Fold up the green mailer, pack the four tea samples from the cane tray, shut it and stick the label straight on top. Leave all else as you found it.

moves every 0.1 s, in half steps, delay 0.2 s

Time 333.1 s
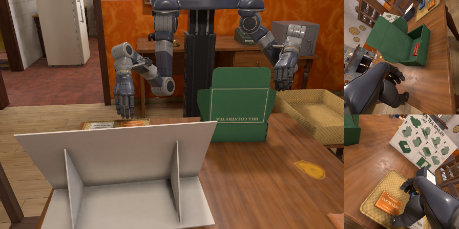C525 R456618507500600500514500401074t515502624i521591625m504591625r488592622l473591609e487617576 L610599523513596476570509571030t515476624i521431625m504430625r487430621l473428609e643604605

R502520500
R500536500
R500550500
R500552502t500506500i500494500m500495500r500496500l500495501
R500542502l500495501
R500528502t500506500i500494500m500495500r500496500l500497500
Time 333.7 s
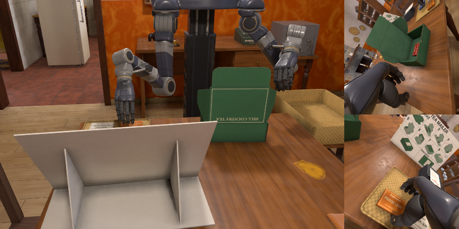C525 R456625507500600500514500401074t515502624i521591625m504591625r488592622l473591609e488618581 L610599523513596476570509571030t515476624i521431625m504430625r487430621l473428609e643604605

R500512502t500505500i500494500m500495500r500496500l499502499
R500504502t500505500i500494500m500495500r500496500l499503498
Rt500505500i500495500m500495500r500496500l499506498
Rt500504500i500495500m500495500r500495500l499508498
Rt500499500i499500500m500495500r500495500
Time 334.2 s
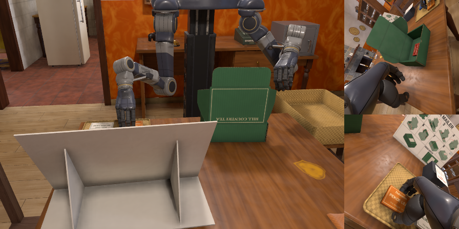C525 R456632507500600500514500401056t515511624i521581625m504583625r488585622l474582611e489620585 L610599523513596476570509571030t515476624i521431625m504430625r487430621l473428609e643604605

Rt500502500i500499500m500499500r500493500
Rt500510500i500496500r500494500
Rt501518498i500492499m500498499
R498490502t501519497i500491499m500497499r500497499
R498476500t500519497i500490499m500495499
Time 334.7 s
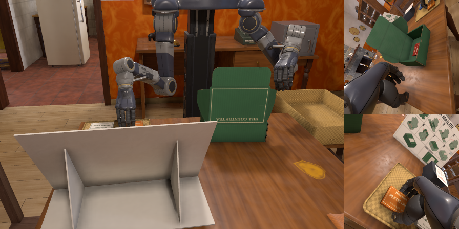C525 R456632507500600500514500401053t515511624i521579625m504580626r488578622l472590609e489620585 L610599523513596476570509571030t515476624i521431625m504430625r487430621l473428609e643604605

R506456502
R520440505500502500500
R542438509500504500500
R570450512500508500500
R590460513500510500500
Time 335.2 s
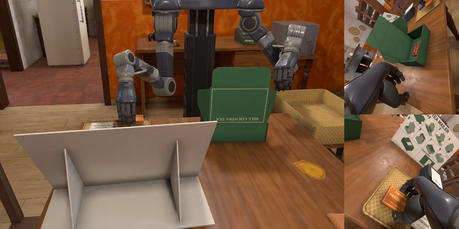C525 R458624507500600500514500401050t516514624i521579625m504579625r487579622l472590609e488619581 L610599523513596476570509571030t515476624i521431625m504430625r487430621l473428609e643604605

R597464515500510500500
R597468515502510500500
R596472513502508498500
R598476511500506498500
R600480509500506500500
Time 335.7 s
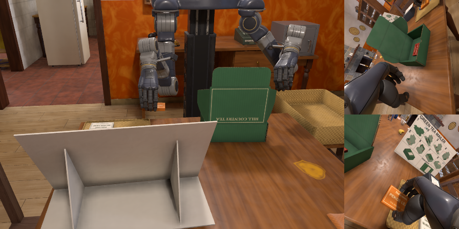C525 R482612511499600500505500400050t516514624i521579625m504579625r487579622l472590609e493619583 L611599523513596476570509571030t515476624i521431625m504430625r487430621l473428609e643604605

R600486509
R602494507
R602498505500500498500
R602498505
R602498505t498517497
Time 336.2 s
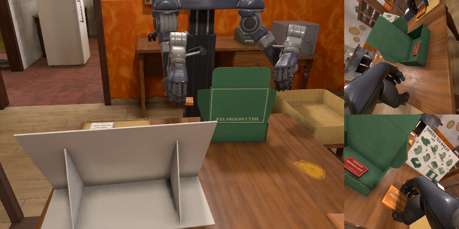C525 R510608513499600500500500400050t516514624i521579625m504579625r487579622l472590609e499619583 L611599523513596476570509571030t515476624i521431625m504430625r487430621l473428609e643604605

R602500505
R598500497
R589502481
R579506461
R562510444
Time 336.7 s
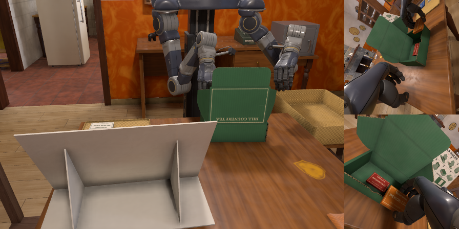C525 R539608513500600500500500400050t514513624i521579625m504579625r487579622l472590609e507616578 L611599523513596476570509571030t515476624i521431625m504430625r487430621l473428609e643604605

R544524441t501518498r501497500
R526542453
R513556468
R501564480
R496560490
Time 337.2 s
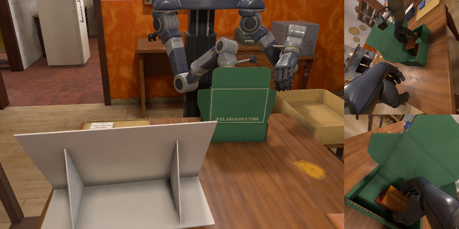C525 R555614500499600500500500400050t515513624i521579625m504579625r488579622l472590609e514610572 L611600523513596476570509571030t515476624i521431625m504430625r487430621l473428609e643604605

R496546496
R496532498
R496518500
R498508502
R498502502
